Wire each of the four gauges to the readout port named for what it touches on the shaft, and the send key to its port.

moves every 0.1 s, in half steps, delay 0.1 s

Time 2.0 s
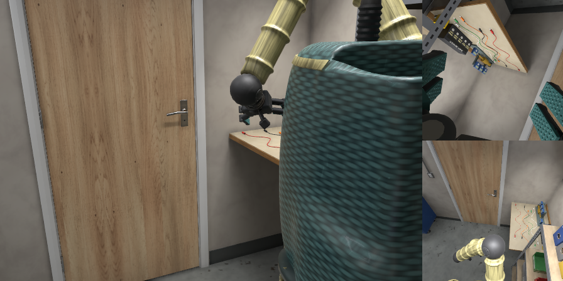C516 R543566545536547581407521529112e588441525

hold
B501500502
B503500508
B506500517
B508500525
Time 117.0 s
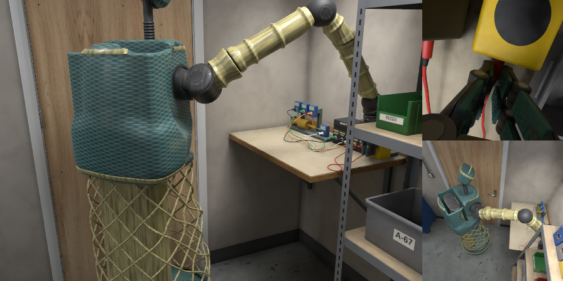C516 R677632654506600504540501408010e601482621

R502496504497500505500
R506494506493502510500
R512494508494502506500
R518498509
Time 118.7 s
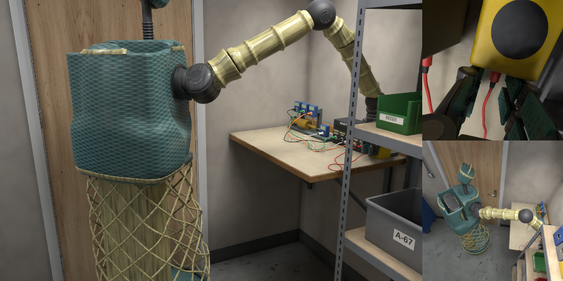C516 R679632655499600500539500408029e603486624

R491470499
R484444502
R469412511
R449394519501500496540
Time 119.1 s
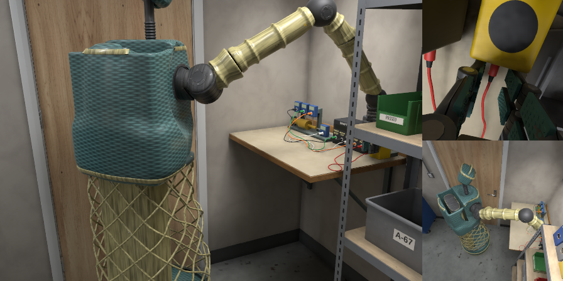C516 R678627654500600500539501408029e600480623

R427396539506498483540
R408410557512494470540
R396422568517494463538
R393432573519494460500
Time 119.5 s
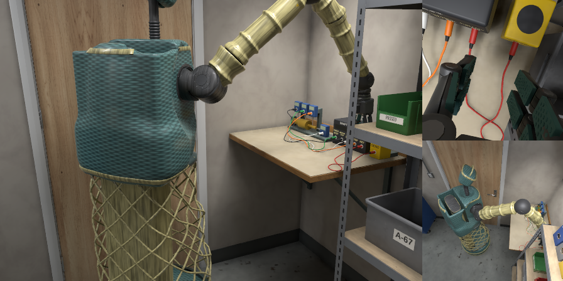C516 R669609659508600505540501408054e581456626

R395438573519494460500
R401440572519494460500
R408444569521494461500
R418450564520494463500
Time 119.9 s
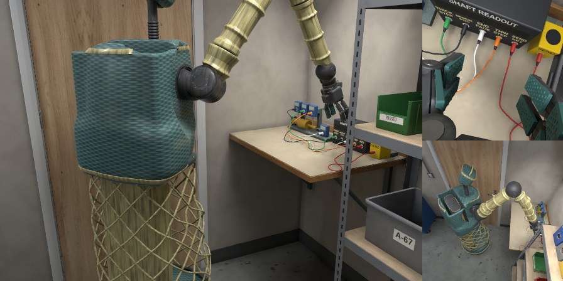C516 R643593675541589521545500411080e556438638

R436460551518494469500
R457474537515496477500e445488548
R473488523510498488500e453490539
R474486519503498495500
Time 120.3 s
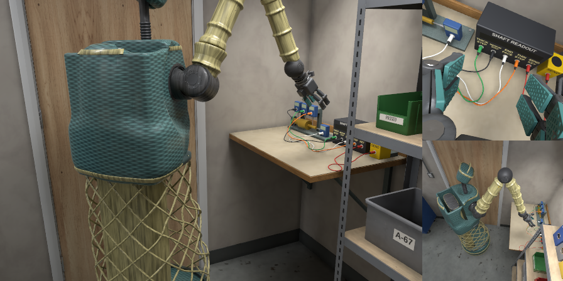C516 R625582688560573533548499412080e539433651

R474484514
hold
hold
hold
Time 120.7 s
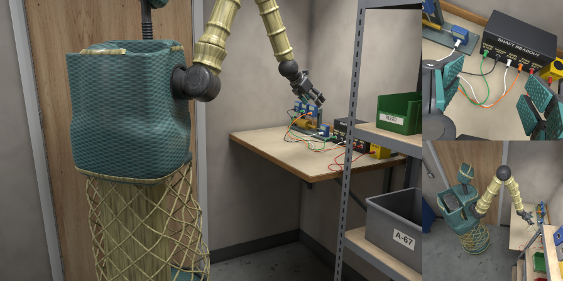C516 R620579691562571534549499413080e534432654

hold
hold
R494496501
R499498497
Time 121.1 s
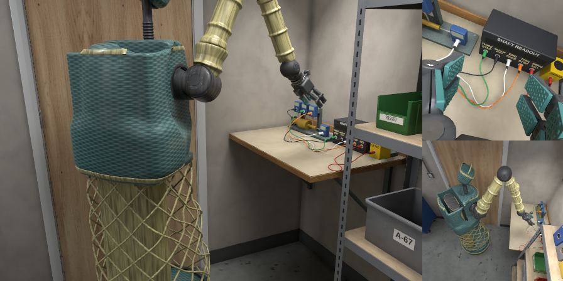C516 R622580690561571534549500413080e535432654

R508502495
hold
hold
hold
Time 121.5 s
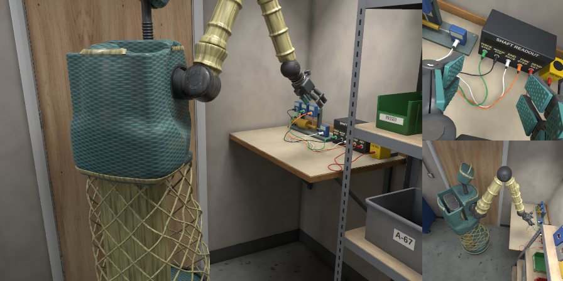C516 R623581690562571534549500413080e536432653

hold
hold
hold
hold
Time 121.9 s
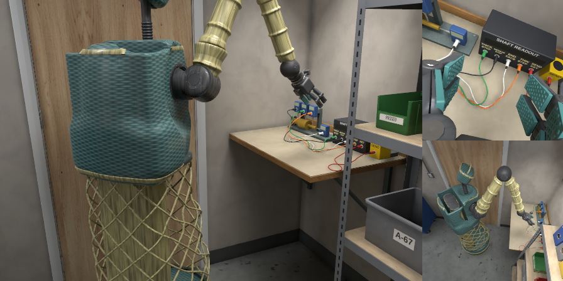C516 R622580690562571534549500413080e536432653

hold
hold
hold
hold
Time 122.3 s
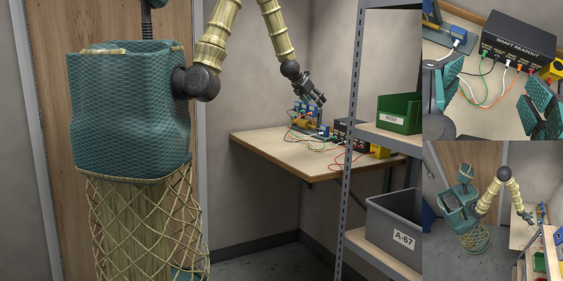C516 R622580690562571534549500413080e536432653

hold
hold
hold
hold
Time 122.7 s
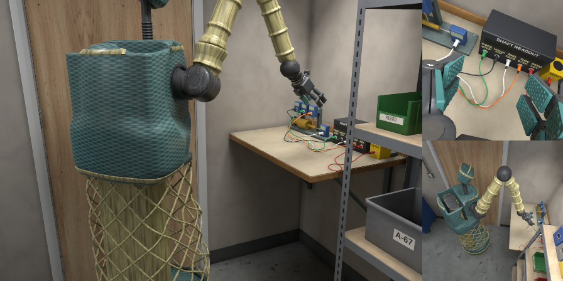C516 R622580690562571534549500413080e536432653

hold
hold
hold
hold
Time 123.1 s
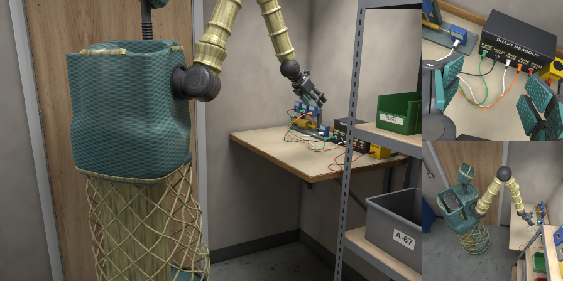C516 R622580690562571534549500413080e536432653

done
